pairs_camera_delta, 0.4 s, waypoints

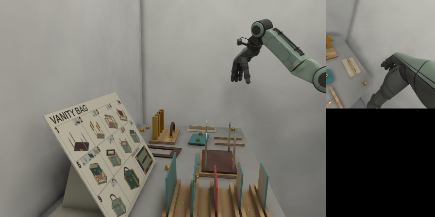R 384 -144 1242, 0 98 18, -20 -18 96, 115, tips 19 -13 148, 27 125 149, 5 126 150, -16 126 145. Base. Camera 373, -1 -98 -18

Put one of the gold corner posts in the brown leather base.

position x=-2 y=+1 z=+1 rotation rx=-0.1 ry=+0.0 rz=-0.1 | base forward=+62 left=+5 turn_left=+9.0
